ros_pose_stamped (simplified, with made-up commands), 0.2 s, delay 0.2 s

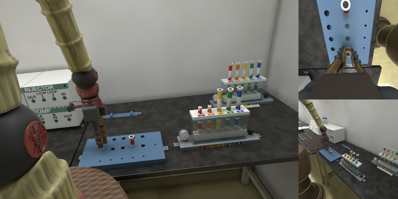R 424 -147 871, 1 0 -100, -96 29 -1, 14. Base. Camera -278 -142 1352, 86 -28 -43, -35 -93 -9
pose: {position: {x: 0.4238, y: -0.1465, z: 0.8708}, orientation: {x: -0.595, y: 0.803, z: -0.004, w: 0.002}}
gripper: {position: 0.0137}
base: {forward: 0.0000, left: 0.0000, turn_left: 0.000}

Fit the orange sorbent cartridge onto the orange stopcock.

pose: {position: {x: 0.4186, y: -0.1626, z: 0.9322}, orientation: {x: -0.595, y: 0.803, z: -0.005, w: 0.003}}
gripper: {position: 0.0069}
base: {forward: -0.0001, left: -0.0002, turn_left: 0.000}
